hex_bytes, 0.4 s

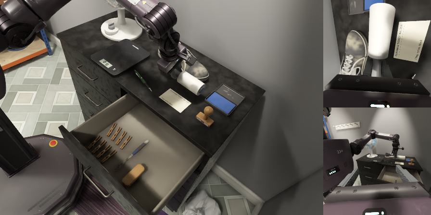R -343 383 142, 33 7 94, 94 -6 -33, 110. L 116 566 645, 31 91 27, -63 41 -66, 24. Camera 802, 8 77 63, 100 -10 0

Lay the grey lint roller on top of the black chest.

8008027FF80080080000081381F9817F577A7C0FFF
